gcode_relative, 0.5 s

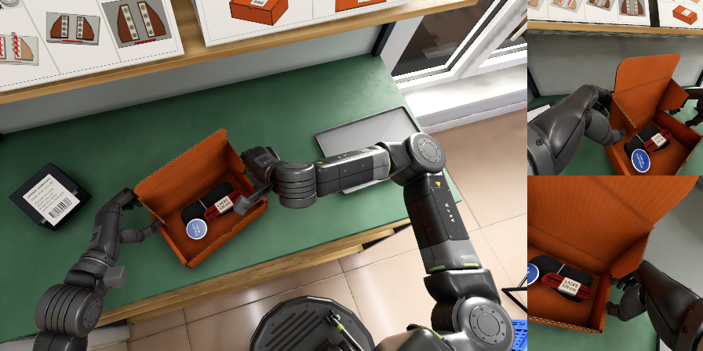R 548 -106 942, 8 6 -100, 99 -12 7, 35, tips 13 22 124, 21 72 126, 4 73 125, -13 73 122, -28 75 109. L 587 120 1018, 8 -70 -71, -93 20 -30, 42, tips 14 -19 124, 21 -78 125, 4 -75 125, -12 -71 122, -27 -73 109. Base. Camera 308 65 1652, 29 -26 -92, -61 -79 3

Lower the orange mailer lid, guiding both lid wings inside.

T1 G91 G1 X0.8 Y-0.6 Z-9.4 A0.7 B6.7 C-0.1 S36.4
T1 M100 (thumb) 3.0 -1.0 1.0
T2 G91 G1 X0.0 Y0.0 Z0.0 A0.0 B0.0 C0.0 S39.8
